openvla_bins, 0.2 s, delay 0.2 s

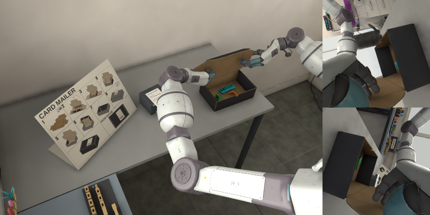R 442 -260 1466, -82 -4 57, -43 71 -56, 45, tips 22 27 153, 29 91 154, 6 93 154. L 197 -174 1394, 22 -41 89, -97 -21 14, 46, tips 22 -26 153, 30 -92 154, 6 -93 154. Base. Camera 1081, 0 -66 -75

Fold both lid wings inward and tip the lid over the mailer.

127 132 125 128 150 153 98 128 124 129 128 131 129 128 127 128 132 130 126 127 105 103 64 129 119 126 128 133 127 128 131 127 128 128 128
